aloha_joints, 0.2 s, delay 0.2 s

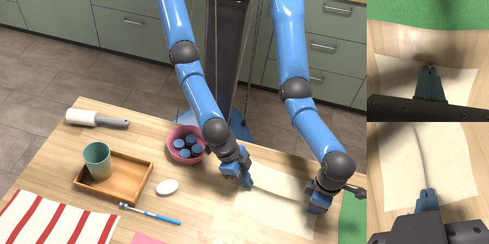R joints -35 54 40 25 -74 -50, 610 266 899, 5 53 -85, 99 -12 -2, 2. L joints 25 46 61 0 -107 -122, 627 468 893, 1 1 -100, 99 -13 1, 2. Torso joints 616. Camera 1212 264 1863, -61 -21 -77, -33 94 1
[0.431, 0.806, 1.069, -0.003, -1.866, -2.131, 0.03, -0.610, 0.947, 0.704, 0.435, -1.294, -0.874, 0.02, 0.616]

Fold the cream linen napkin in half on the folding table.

[0.448, 0.802, 1.185, 0.057, -1.908, -2.078, 0.06, -0.615, 0.916, 0.872, 0.368, -1.366, -0.901, 0.06, 0.616]
